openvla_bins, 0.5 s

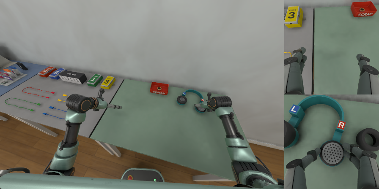R 464 94 750, 15 21 96, 98 5 -17, 56, tips 0 -37 146, 12 36 146, -12 36 147. L -210 61 633, 24 10 97, 92 29 -26, 126, tips 0 75 145, 12 -74 147, -12 -74 147. Base. Camera 1461, 0 -67 -74

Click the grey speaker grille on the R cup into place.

128 128 128 128 128 128 87 128 132 128 128 122 128 128 129 128 128 128 128 128 128 128 255 128 128 128 128 128 128 128 128 128 128 128 128
